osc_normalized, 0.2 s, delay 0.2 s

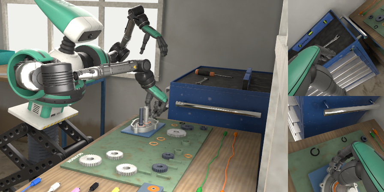R 517 12 55, -24 5 -97, 78 61 -15, 2, tips 14 36 124, 24 53 125, 6 54 125, -10 42 59, -22 41 53. L 380 329 265, 0 0 -100, -100 0 0, 96, tips 15 12 123, 21 -106 124, 4 -106 125, -13 -107 122, -28 -104 102. Base. Camera 963 -1169 422, -37 90 -23, 92 39 5

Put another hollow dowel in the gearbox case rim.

[0.000, -0.003, -0.008, -0.002, -0.108, 0.000, 1.00, 0.000, 0.000, 0.000, 0.000, 0.000, 0.000, 0.000, 0.000, 0.000, 0.000, 0.000, 0.000, 0.000, 0.000, 0.000, 0.000, 0.000, 0.000, 0.000, 0.000, 0.000, -1.00, 0.000, 0.000, 0.000, 0.000, 0.000, 0.000, 0.000, 0.000, 0.000, 0.000, 0.000, 0.000, 0.000, 0.000, 0.000, 0.000, 0.000, 0.000]
